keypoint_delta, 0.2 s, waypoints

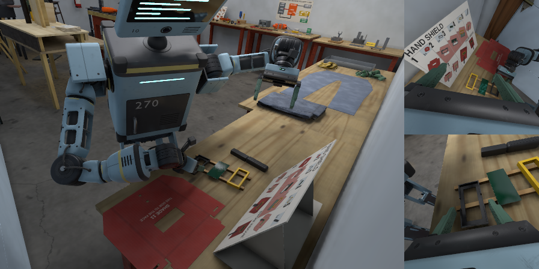R 8 613 766, 43 64 64, 83 1 -56, 75. L 263 308 751, -27 68 -69, -94 -3 33, 110. Base. Camera 1468, 4 52 85, 100 -7 0

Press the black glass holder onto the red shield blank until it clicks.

R499505501501501499501500499 L500500500
